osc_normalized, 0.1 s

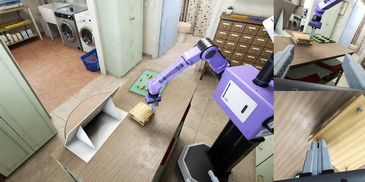R 533 -210 80, 0 0 -100, 100 9 0, 2. L 467 285 163, 8 -100 6, -99 -7 13, 94. Base. Camera 771 449 868, -14 -73 -67, -98 20 -1

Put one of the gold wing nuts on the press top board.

[-0.005, 0.002, 0.000, -0.010, 0.006, -0.066, 0.10, 0.000, 0.000, 0.000, 0.000, 0.000, 0.000, -1.00, 0.000, 0.000, 0.000]
